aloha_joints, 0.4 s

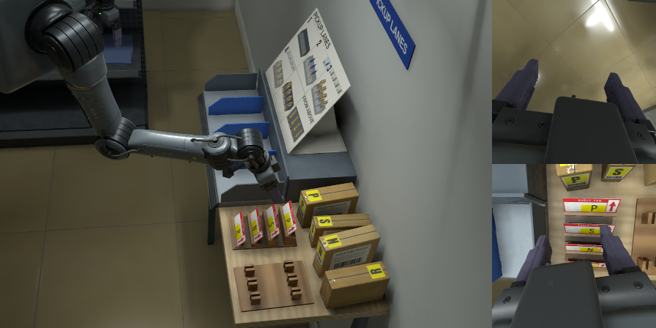R joints 10 -4 61 101 -18 -83 -13, 377 -593 166, 35 -19 -92, -50 -87 -2, 69. L joints 22 0 18 79 -35 -102 18, 537 315 154, 0 0 -100, 0 -100 0, 94. Torso joints 637. Base. Camera -573 -1225 1397, 56 43 -71, 66 -75 7
[0.376, -0.004, 0.314, 1.383, -0.608, -1.776, 0.306, 1.00, 0.182, -0.064, 1.066, 1.767, -0.323, -1.449, -0.235, 0.73, 0.637, 0.000, 0.000, 0.000]

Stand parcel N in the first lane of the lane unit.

[0.376, -0.004, 0.313, 1.382, -0.608, -1.776, 0.307, 1.00, 0.288, 0.126, 1.224, 1.530, -0.380, -1.405, -0.344, 0.73, 0.637, 0.000, 0.000, 0.000]
